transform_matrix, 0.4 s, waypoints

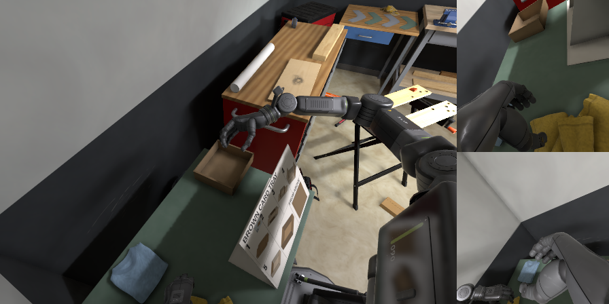R 514 -186 1181, -6 95 -31, 100 6 0, 51, tips 15 14 124, 21 80 125, 4 80 125, -13 80 121, -27 83 109. L 471 212 885, -4 3 -100, -54 84 5, 57, tips 15 -11 124, 21 -83 125, 4 -83 125, -12 -83 122, -27 -85 109. Base. Camera 308 229 1689, 31 -57 -76, -89 -46 -2
right matrix: -0.017 0.998 -0.062 0.514 0.306 0.064 0.950 -0.186 0.952 -0.003 -0.306 1.181; gripper: 0.051; thumb: 0.015 0.014 0.124; index: 0.021 0.080 0.125; middle: 0.004 0.080 0.125; ring: -0.013 0.080 0.121; little: -0.027 0.083 0.109
left matrix: -0.842 -0.538 -0.041 0.471 -0.540 0.841 0.031 0.212 0.018 0.048 -0.999 0.885; gripper: 0.057; thumb: 0.015 -0.011 0.124; index: 0.021 -0.083 0.125; middle: 0.004 -0.083 0.125; ring: -0.012 -0.083 0.122; little: -0.027 -0.085 0.109
base: 0.000 0.000 0.000

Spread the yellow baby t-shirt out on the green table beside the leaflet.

right matrix: -0.019 0.998 -0.062 0.514 0.305 0.064 0.950 -0.185 0.952 -0.001 -0.306 1.181; index: 0.021 0.079 0.125; middle: 0.004 0.079 0.125; little: -0.028 0.082 0.109
left matrix: -0.886 -0.463 0.000 0.473 -0.463 0.886 0.001 0.214 -0.001 0.001 -1.000 0.878; index: 0.021 -0.082 0.125; ring: -0.012 -0.082 0.122; little: -0.027 -0.084 0.109
